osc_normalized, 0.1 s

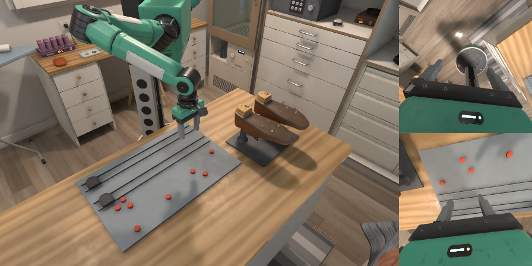R 249 -670 174, 0 0 -100, -64 -77 -1, 61. L 416 184 371, 0 0 -100, 0 -100 0, 110. Base. Camera 376 -1391 797, -9 75 -65, 99 12 0

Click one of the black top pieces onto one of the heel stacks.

[-0.106, -0.086, -0.039, 0.000, 0.000, 0.000, -0.10, 0.000, 0.000, 0.000, 0.000, 0.000, 0.000, -1.00, 0.000, 0.000, 0.000]
